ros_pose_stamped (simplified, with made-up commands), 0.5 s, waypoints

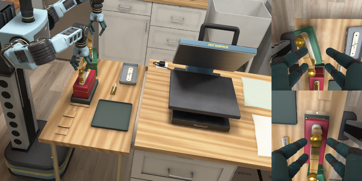R 355 -74 215, 0 0 -100, -100 -8 0, 36, tips 18 -26 131, 19 26 131, -19 26 131, -19 -26 131. L 361 267 261, 0 0 -100, 100 -1 0, 35, tips 18 26 131, 19 -25 131, -19 -25 131, -19 25 131. Base. Camera 736 -1334 1090, -4 79 -61, 99 12 9
right_pose: {position: {x: 0.3553, y: -0.0739, z: 0.2151}, orientation: {x: 0.735, y: -0.678, z: 0.000, w: 0.000}}
right_gripper: {position: 0.0363}
right_thumb: {thumb_x: 0.0183, thumb_y: -0.0263, thumb_z: 0.1310}
right_index: {index_x: 0.0186, index_y: 0.0263, index_z: 0.1312}
right_middle: {middle_x: -0.0186, middle_y: 0.0257, middle_z: 0.1310}
right_ring: {ring_x: -0.0186, ring_y: -0.0256, ring_z: 0.1312}
left_pose: {position: {x: 0.3605, y: 0.2675, z: 0.2611}, orientation: {x: -0.710, y: -0.704, z: -0.001, w: 0.001}}
left_gripper: {position: 0.0346}
left_thumb: {thumb_x: 0.0184, thumb_y: 0.0255, thumb_z: 0.1307}
left_index: {index_x: 0.0186, index_y: -0.0252, index_z: 0.1309}
left_middle: {middle_x: -0.0186, middle_y: -0.0252, middle_z: 0.1309}
left_ring: {ring_x: -0.0186, ring_y: 0.0254, ring_z: 0.1310}
base: {forward: 0.0000, left: 0.0000, turn_left: 0.000}

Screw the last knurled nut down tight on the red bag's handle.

right_pose: {position: {x: 0.3390, y: -0.0877, z: 0.2153}, orientation: {x: 0.991, y: -0.136, z: 0.000, w: 0.000}}
right_gripper: {position: 0.0364}
right_thumb: {thumb_x: 0.0183, thumb_y: -0.0268, thumb_z: 0.1309}
right_index: {index_x: 0.0186, index_y: 0.0264, index_z: 0.1311}
right_middle: {middle_x: -0.0186, middle_y: 0.0252, middle_z: 0.1305}
right_ring: {ring_x: -0.0186, ring_y: -0.0258, ring_z: 0.1313}
left_pose: {position: {x: 0.3604, y: 0.2674, z: 0.2606}, orientation: {x: -0.710, y: -0.704, z: -0.001, w: 0.001}}
left_thumb: {thumb_x: 0.0184, thumb_y: 0.0249, thumb_z: 0.1306}
left_index: {index_x: 0.0186, index_y: -0.0253, index_z: 0.1309}
left_middle: {middle_x: -0.0186, middle_y: -0.0253, middle_z: 0.1309}
left_ring: {ring_x: -0.0186, ring_y: 0.0250, ring_z: 0.1309}
base: {forward: 0.0003, left: 0.0001, turn_left: 0.000}
